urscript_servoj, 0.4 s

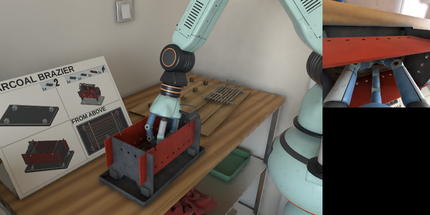R joints -32 28 122 40 21 -69, 345 298 76, 0 31 -95, 44 85 28, 2, tips 0 -6 145, 5 3 145, -14 6 145. Torso joints 321. Base. Camera -95 831 525, 57 -70 -43, -77 -63 1
servoj([-0.5605, 0.4888, 2.1378, 0.7005, 0.3639, -1.2088])
rq_move(252)
set_thumb([0.000, -0.006, 0.145])
set_index([0.005, 0.003, 0.145])
set_middle([-0.014, 0.006, 0.145])
set_torso([0.321])
set_base([0.000, 0.000, 0.0000])

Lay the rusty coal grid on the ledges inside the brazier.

servoj([-0.5614, 0.4861, 2.1376, 0.6962, 0.3647, -1.2036])
rq_move(215)
set_thumb([0.000, -0.023, 0.146])
set_index([0.019, 0.012, 0.146])
set_middle([-0.019, 0.011, 0.147])
